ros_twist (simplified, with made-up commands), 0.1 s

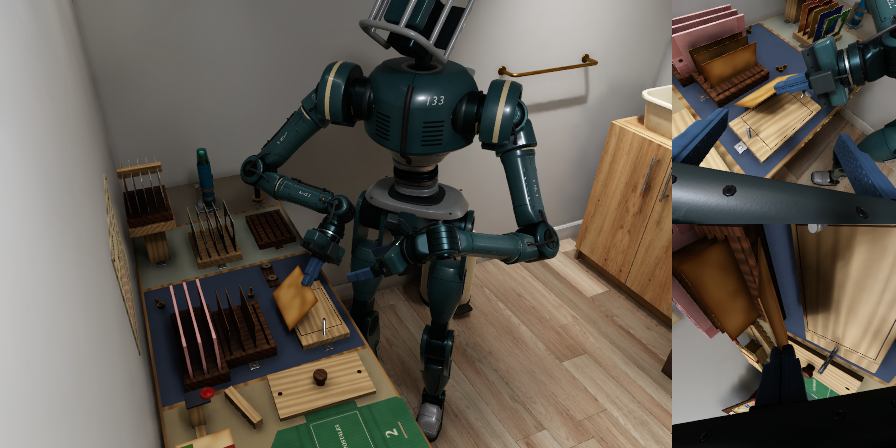R 418 -155 115, 78 -13 -61, -49 49 -72, 0. L 427 2 223, -7 -82 -57, -99 14 -7, 110. Base. Camera 1362 322 980, -77 -32 -55, -38 92 -1

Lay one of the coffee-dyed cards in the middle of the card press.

right_twist: {linear: {x: -0.064, y: 0.069, z: -0.077}, angular: {x: -0.51, y: -0.52, z: -0.01}}
right_gripper: {position: 0.000}
left_twist: {linear: {x: 0.000, y: 0.000, z: 0.000}, angular: {x: 0.00, y: 0.00, z: 0.00}}
left_gripper: {position: 0.110}
cmd_vel: {linear: {x: 0.000, y: 0.000}, angular: {z: 0.00}}
